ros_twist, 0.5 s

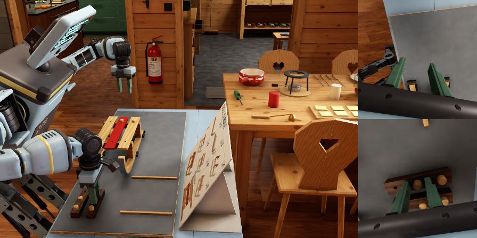R 407 -372 50, 0 1 -100, -1 -100 -1, 28. L 382 326 168, 0 -1 -100, 94 -34 0, 44. Base. Camera 746 -1314 777, -5 91 -42, 100 5 -1

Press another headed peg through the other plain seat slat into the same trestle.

right_twist: {linear: {x: 0.000, y: 0.000, z: -0.001}, angular: {x: 0.00, y: 0.00, z: 0.00}}
right_gripper: {position: 0.000}
left_twist: {linear: {x: 0.000, y: 0.000, z: 0.000}, angular: {x: 0.00, y: 0.00, z: 0.00}}
left_gripper: {position: 0.044}
cmd_vel: {linear: {x: 0.000, y: 0.000}, angular: {z: 0.000}}
